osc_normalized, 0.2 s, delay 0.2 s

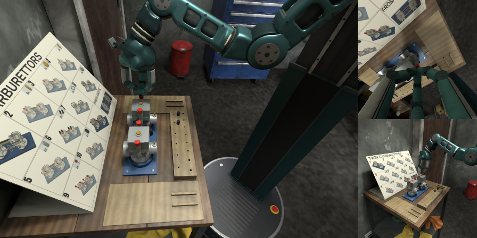R 392 -361 150, 0 1 -100, -96 27 1, 0, tips 0 -7 152, 6 4 151, -5 3 152. Base. Camera 656 40 520, -52 -46 -72, -72 69 8

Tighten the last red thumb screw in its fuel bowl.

[0.003, -0.003, -0.001, -0.003, 0.006, 0.671, 0.84, 0.000, 0.010, -0.009, -0.010, -0.007, -0.012, 0.012, -0.006, -0.012, 0.000, 0.000, 0.000]
